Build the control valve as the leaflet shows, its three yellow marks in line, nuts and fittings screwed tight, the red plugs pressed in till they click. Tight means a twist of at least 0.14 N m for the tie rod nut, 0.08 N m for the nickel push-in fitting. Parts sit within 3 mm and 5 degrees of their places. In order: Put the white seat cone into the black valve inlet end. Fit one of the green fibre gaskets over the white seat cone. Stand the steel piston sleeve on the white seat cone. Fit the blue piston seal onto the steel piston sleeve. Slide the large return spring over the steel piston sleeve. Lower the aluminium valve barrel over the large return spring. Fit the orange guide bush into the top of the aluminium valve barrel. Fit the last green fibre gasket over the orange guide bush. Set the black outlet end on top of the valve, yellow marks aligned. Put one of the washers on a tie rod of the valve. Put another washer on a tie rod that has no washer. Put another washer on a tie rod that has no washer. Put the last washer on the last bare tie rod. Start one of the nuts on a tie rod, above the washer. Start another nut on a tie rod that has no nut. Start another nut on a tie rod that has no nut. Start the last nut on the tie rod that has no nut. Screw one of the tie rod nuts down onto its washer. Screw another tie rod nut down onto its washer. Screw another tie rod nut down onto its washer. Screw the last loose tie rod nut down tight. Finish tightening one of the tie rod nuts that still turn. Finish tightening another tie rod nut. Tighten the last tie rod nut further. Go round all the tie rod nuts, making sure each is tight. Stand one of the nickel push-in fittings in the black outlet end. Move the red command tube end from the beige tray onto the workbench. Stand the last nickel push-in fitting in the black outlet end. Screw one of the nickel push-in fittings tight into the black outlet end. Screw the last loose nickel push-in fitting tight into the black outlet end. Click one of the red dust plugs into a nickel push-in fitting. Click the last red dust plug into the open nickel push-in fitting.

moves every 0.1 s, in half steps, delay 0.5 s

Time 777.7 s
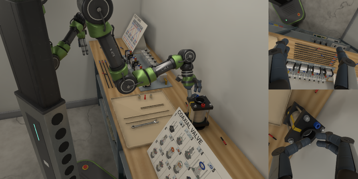C533 R588679505554583516550453573013t500484629i512514630m488515631e488643479 L409662619500600500456500590126t500575645i512426647m488426647e376647539

R538512477550588538500
R538516477547592548500
R535514478537586551500
R529512483527574551500
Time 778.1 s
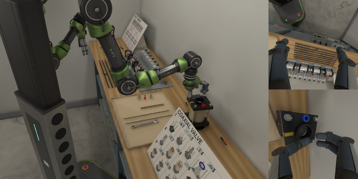C533 R594678502562577515573437524013t500484629i512514630m488515631e491642477 L409662619500600500456500590126t500575645i512426647m488426647e376647539

R524508487517560550500
R520508490511552548500
R518506491504546550500
R518506491498542556500
